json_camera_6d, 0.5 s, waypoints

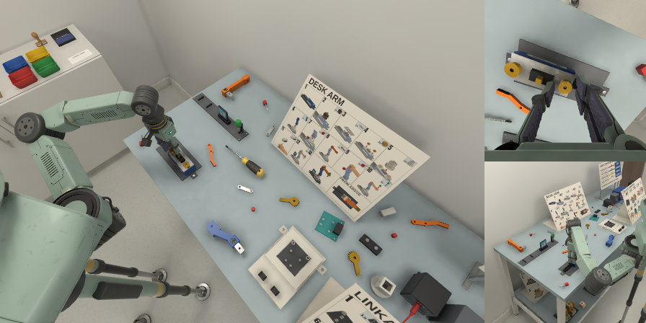R -271 -53 892, 5 51 86, -87 -40 29, 37. Base. Camera 795, -5 -50 -86
{"arm": {"position": [-0.271, -0.053, 0.892], "rotation": [-0.487, 0.766, -0.420, -0.872, -0.396, 0.287], "gripper": 0.037}, "base": [0.000, 0.000, 0.000]}

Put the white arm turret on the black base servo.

{"arm": {"position": [-0.273, -0.076, 0.852], "rotation": [-0.487, 0.766, -0.419, -0.872, -0.397, 0.288], "gripper": 0.038}, "base": [0.000, 0.000, 0.000]}
